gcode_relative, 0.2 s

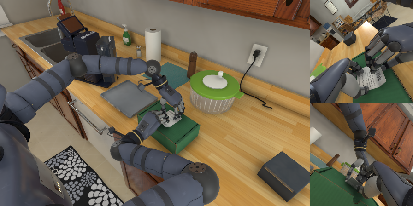R 554 30 109, 85 4 -53, 53 5 85, 15, tips 14 30 125, 21 60 125, 4 60 125, -13 61 121, -27 61 110. L 618 35 92, 0 0 -100, -21 98 0, 40, tips 15 -19 125, 21 -74 126, 4 -74 125, -13 -75 122, -27 -77 109. Base. Camera 176 -376 685, 49 57 -66, 75 -66 -1

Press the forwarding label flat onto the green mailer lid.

T1 G91 G1 X-2.0 Y-0.2 Z-0.2 A0.0 B0.0 C0.0 S24.2
T1 M100 (thumb) 0.0 -1.4 -0.4
T2 G91 G1 X0.0 Y0.0 Z0.0 A0.0 B0.0 C0.0 S40.6
T2 M100 (index) 1.0 -0.3 -0.2
